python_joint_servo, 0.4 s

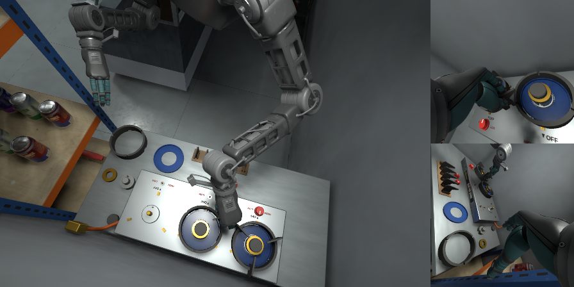R joints 0 10 -22 130 27 -77 -47, 435 -46 294, 41 2 -91, 30 94 15, 96, tips 15 -12 123, 21 106 124, 4 106 125, -13 107 122. L joints -17 41 11 111 5 -83 72, 411 545 188, 1 4 -100, -41 -91 -4, 0, tips 15 -40 124, 25 -53 125, 7 -54 125, -10 -43 56. Torso joints 531. Base. Camera 500 552 917, -31 -27 -91, -72 70 4
right.servo_j([-0.004, 0.173, -0.377, 2.264, 0.478, -1.351, -0.812])
right.gripper.move(0.096)
right.move_thumb(0.015, -0.012, 0.123)
right.move_index(0.021, 0.106, 0.124)
right.move_middle(0.004, 0.106, 0.125)
right.move_ring(-0.013, 0.107, 0.122)
left.servo_j([-0.295, 0.723, 0.183, 1.938, 0.094, -1.457, 1.265])
left.gripper.move(0.000)
left.move_thumb(0.015, -0.040, 0.124)
left.move_index(0.025, -0.053, 0.125)
left.move_middle(0.007, -0.054, 0.125)
left.move_ring(-0.010, -0.043, 0.056)
torso.move(0.531)
base.move(0.000, 0.000, 0.000)

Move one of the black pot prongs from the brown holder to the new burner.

right.servo_j([-0.004, 0.173, -0.376, 2.263, 0.478, -1.350, -0.812])
left.servo_j([-0.267, 0.734, 0.160, 1.879, 0.108, -1.373, 1.226])
left.move_thumb(0.023, -0.079, 0.101)
left.move_index(0.018, -0.031, 0.114)
left.move_middle(0.005, -0.034, 0.113)
